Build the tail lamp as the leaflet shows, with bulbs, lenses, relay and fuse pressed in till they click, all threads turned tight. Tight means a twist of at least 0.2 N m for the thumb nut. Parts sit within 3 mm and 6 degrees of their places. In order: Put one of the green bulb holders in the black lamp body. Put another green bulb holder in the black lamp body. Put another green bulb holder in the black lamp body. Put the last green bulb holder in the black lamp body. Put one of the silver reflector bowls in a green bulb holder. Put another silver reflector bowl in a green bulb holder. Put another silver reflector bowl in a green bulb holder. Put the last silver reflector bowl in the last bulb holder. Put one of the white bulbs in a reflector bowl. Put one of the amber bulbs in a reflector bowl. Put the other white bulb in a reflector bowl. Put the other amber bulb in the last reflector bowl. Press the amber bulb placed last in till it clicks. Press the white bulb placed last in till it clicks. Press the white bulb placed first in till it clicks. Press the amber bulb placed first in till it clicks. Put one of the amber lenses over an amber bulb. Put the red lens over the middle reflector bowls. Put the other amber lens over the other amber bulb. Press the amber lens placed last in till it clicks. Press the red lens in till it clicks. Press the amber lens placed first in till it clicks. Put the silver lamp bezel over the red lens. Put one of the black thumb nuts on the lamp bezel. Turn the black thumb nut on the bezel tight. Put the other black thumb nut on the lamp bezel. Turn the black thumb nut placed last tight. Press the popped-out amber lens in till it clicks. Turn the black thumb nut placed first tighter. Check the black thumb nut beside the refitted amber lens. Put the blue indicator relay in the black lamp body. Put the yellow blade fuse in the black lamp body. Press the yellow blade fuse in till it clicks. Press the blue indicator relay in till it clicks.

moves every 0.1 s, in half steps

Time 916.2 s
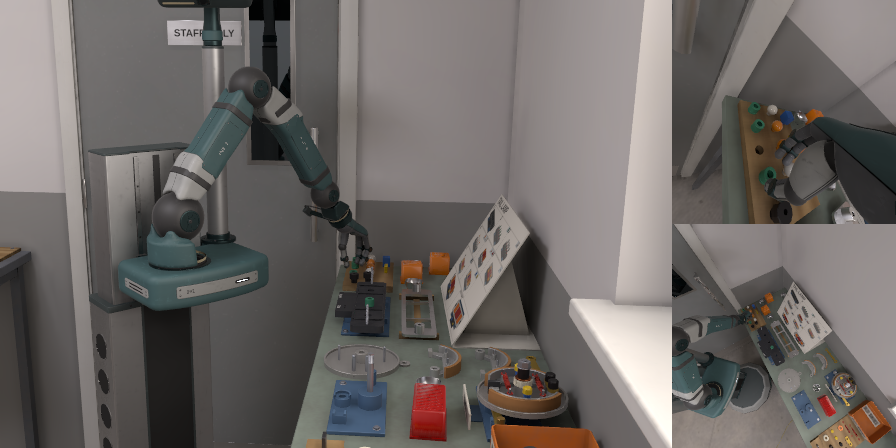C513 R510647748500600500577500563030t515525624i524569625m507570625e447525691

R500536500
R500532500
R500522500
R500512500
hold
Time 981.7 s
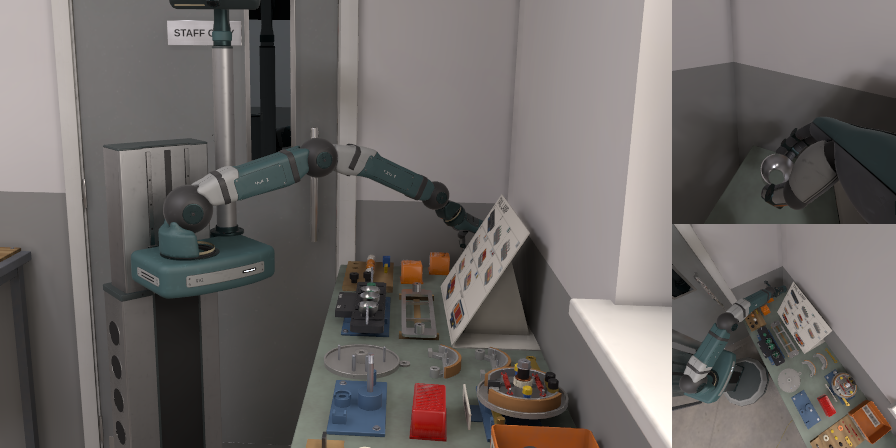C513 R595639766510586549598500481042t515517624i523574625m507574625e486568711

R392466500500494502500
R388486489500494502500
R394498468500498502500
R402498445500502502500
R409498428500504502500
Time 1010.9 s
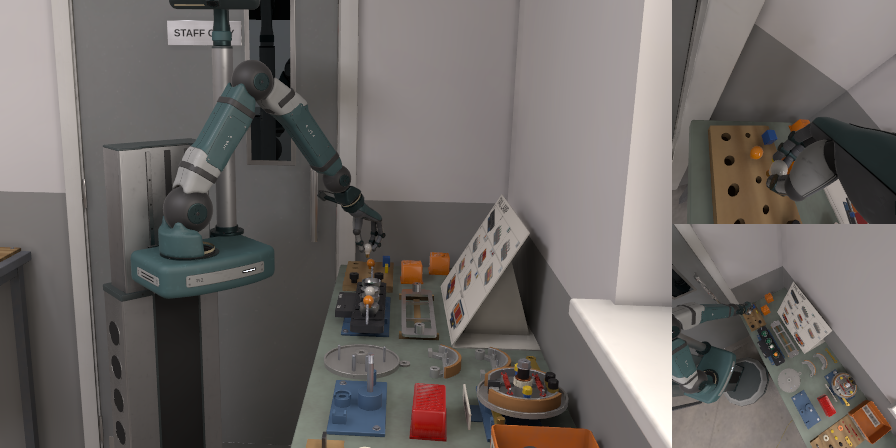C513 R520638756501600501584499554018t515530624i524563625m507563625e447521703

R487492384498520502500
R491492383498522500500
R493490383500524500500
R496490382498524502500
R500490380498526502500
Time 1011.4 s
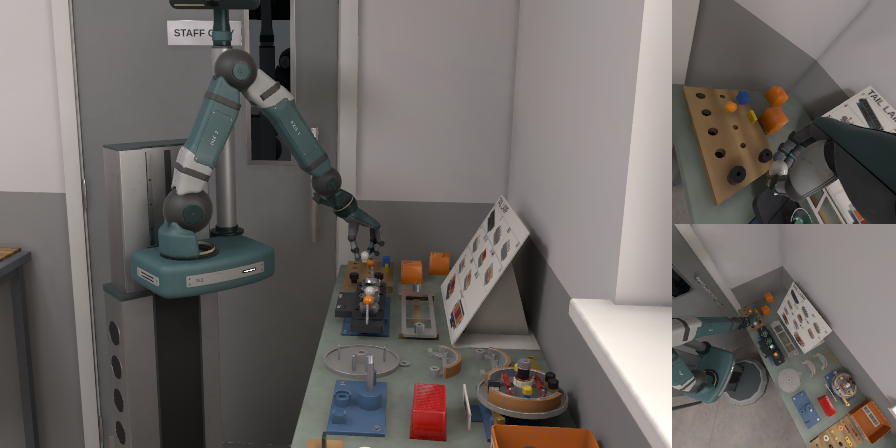C513 R517635726500600501593500537018t515530624i524563625m506563625e439515691

R502488381498528500500
R506488379500530500500
R510490382498530500500
R514500393498526502500
R514512407498522502500
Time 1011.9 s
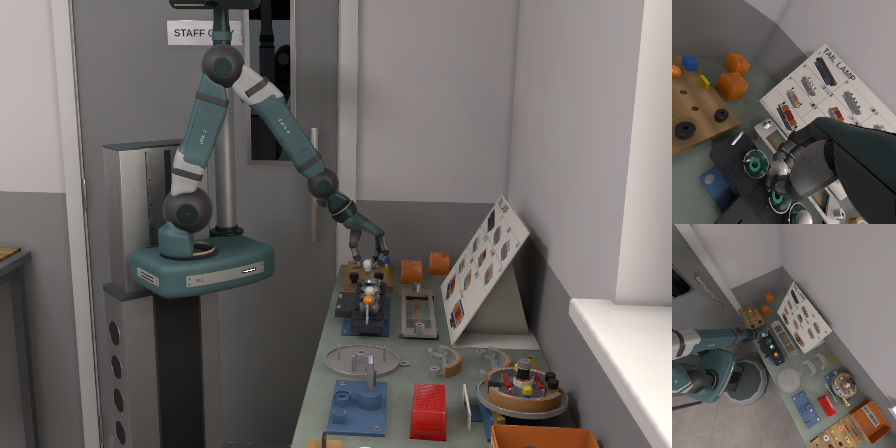C513 R518633698500600501599500513018t515530624i524563625m506563625e434513683

R511524437498514500500
R505528468498508500500
R500520486
R499508494
hold
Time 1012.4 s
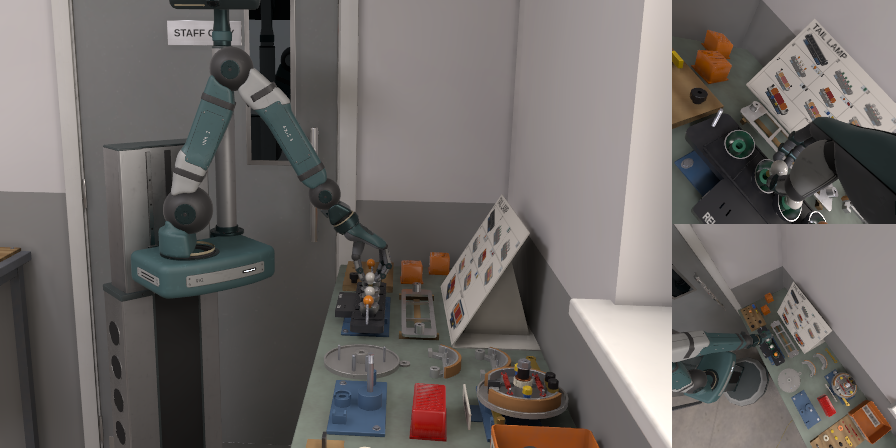C513 R519638690500600500600500506018t515530624i524562625m506563625e438514682

hold
R502502498498498502500
R502506500497496506500
R502514500497498506500
R502520500499498504500
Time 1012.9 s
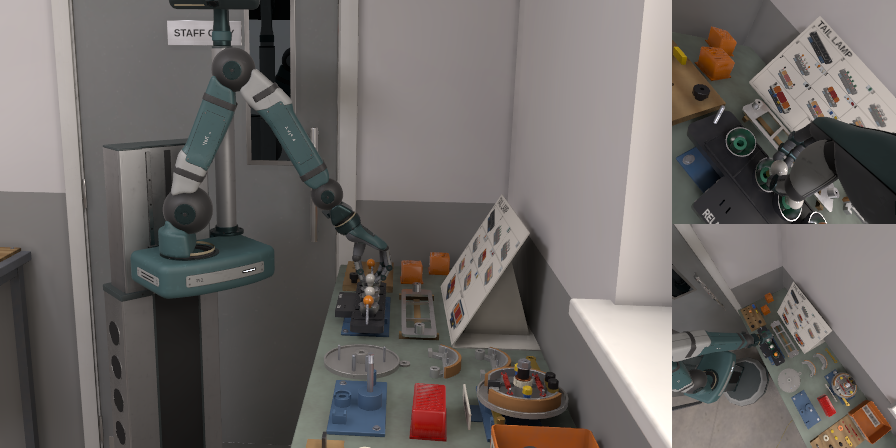C513 R519639690497600499600503507018t515530624i524562625m506563625e440515682

R500520500
R500518500500500502500
R498512500
hold
hold
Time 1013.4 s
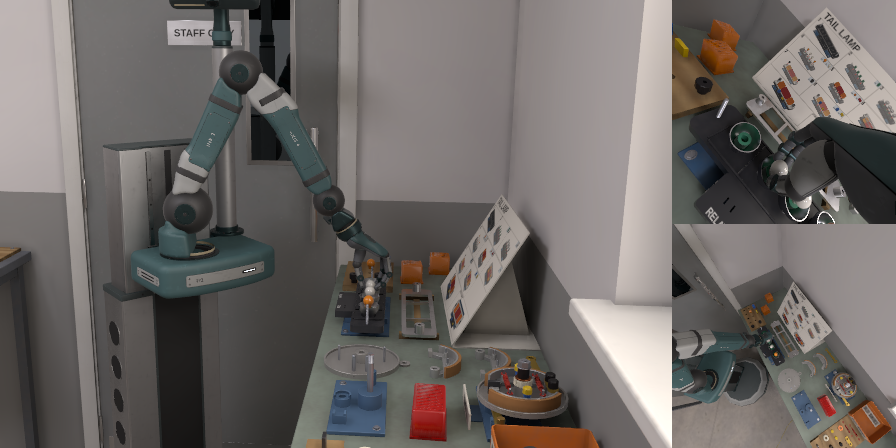C513 R519643690496600498600504508018t515530624i524562625m506563625e444516682

hold
Rt499505499i500498500m500498499
Rt500501500i500499500m500499500
Rt500498500i500502500m500502500
Rt500496500i500504500m500504500
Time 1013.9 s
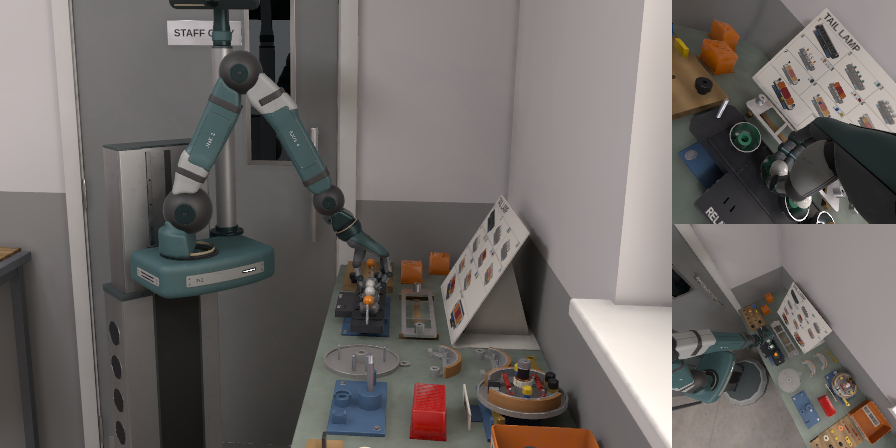C513 R519643690496600498600504508020t515529624i524563625m506564625e444516682

Rt500494500i500507500m500507500
Rt500493500i500508500m500507500
Rt500495500i500507500m500506500
Ri500505500m501505500
R502494500t501500500i500502500m501501500
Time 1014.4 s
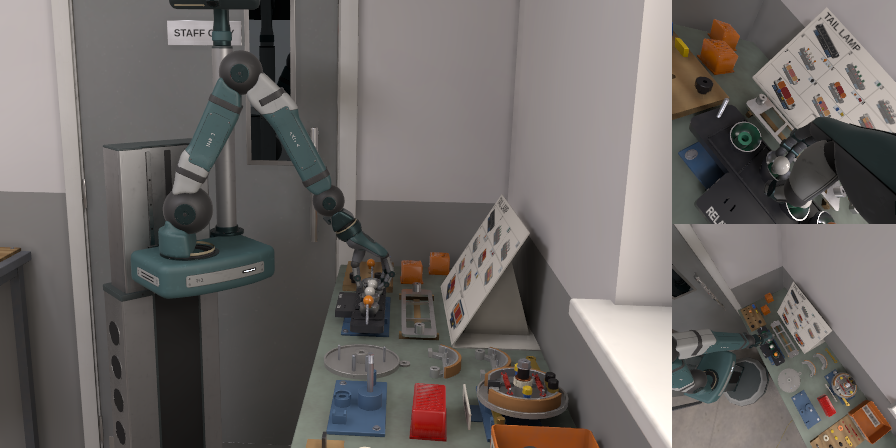C513 R519643690496600498600505508035t515523624i524572625m506572625e444516682

R502478500t500501500i500499500m500499500
R501464508500496500500i500498500m500498500
R500454526498490498500t500501500m500498500
R502458551496480497500
R502476575494472497500
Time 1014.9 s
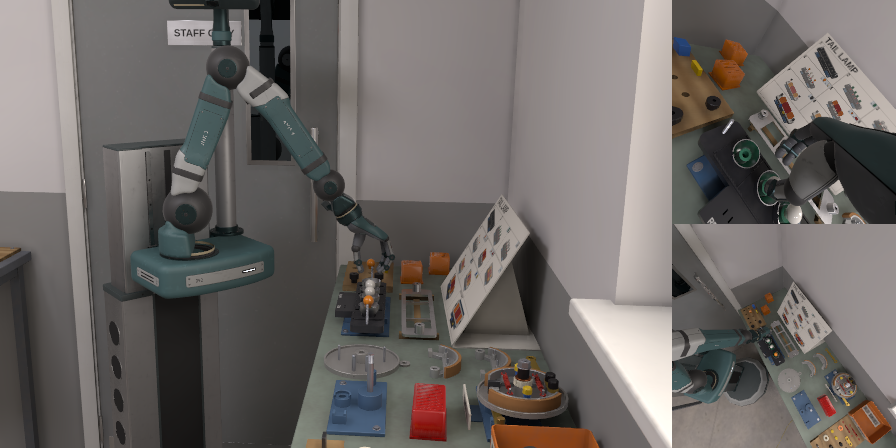C513 R520634697497600496598503517032t515524624i524570625m507570625e436514683

R503494592494466497500
R504506600492464497500
R503510604493464495500
R503512606495464495500
R502512610495464495500
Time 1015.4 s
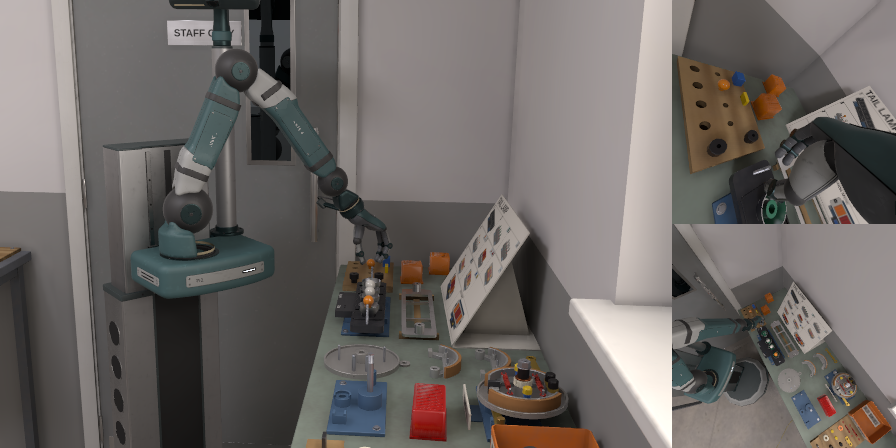C513 R521635722503599489588502547032t515524624i524570625m507570625e440515690

R504510612493464493500
R503512616493464493500
R501512616495464493500
R501512616495466491500
R501512616495466491500
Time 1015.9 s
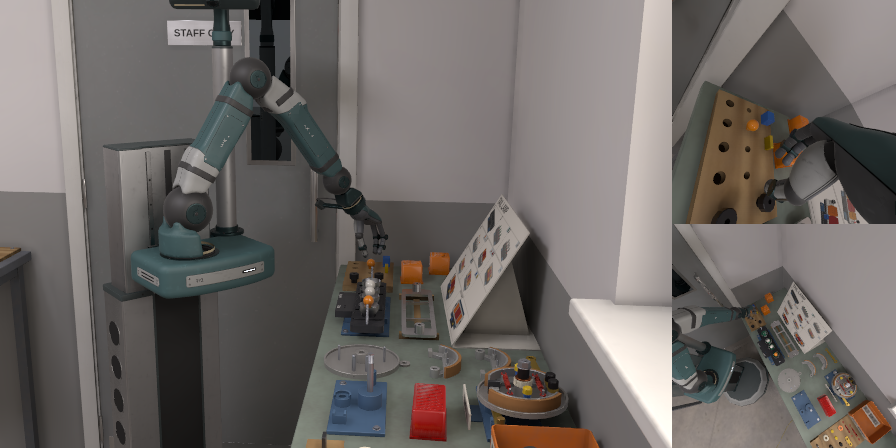C513 R523638750514598486569501573032t515524624i524570625m507570625e447520701

R500512611495468491500
R500514599495472493500
R499516577497480493500
R500520549499488496500
R498518526500494498500
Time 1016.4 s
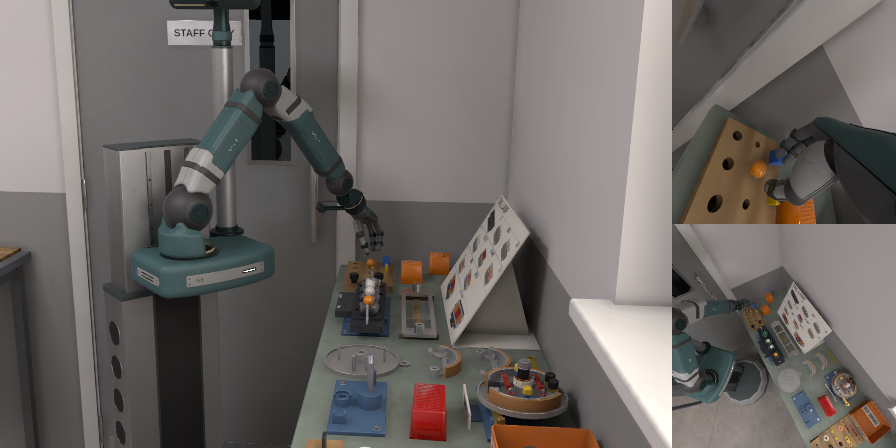C513 R524643769521597485554501584032t515524624i524570625m507570625e451527712

R498512512
hold
R498500500
hold
R498504500
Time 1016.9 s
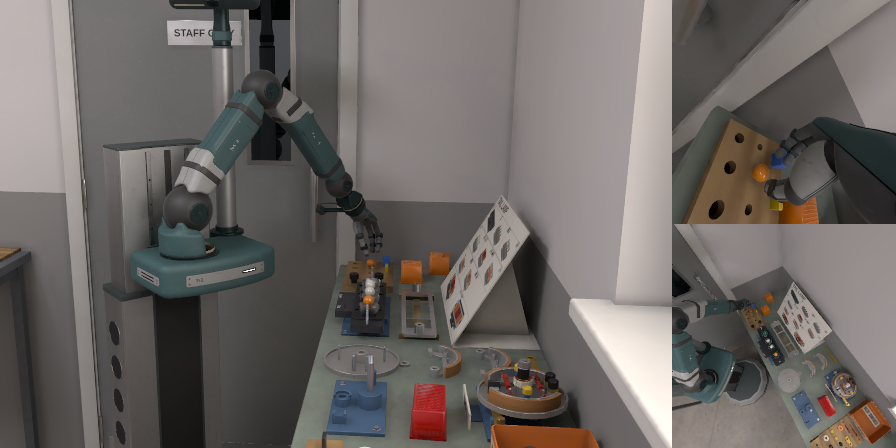C513 R523643770522597486553500585032t515524624i524570625m507570625e452528713

R500512500
R500524500
R500532500
R500534500
R498528500
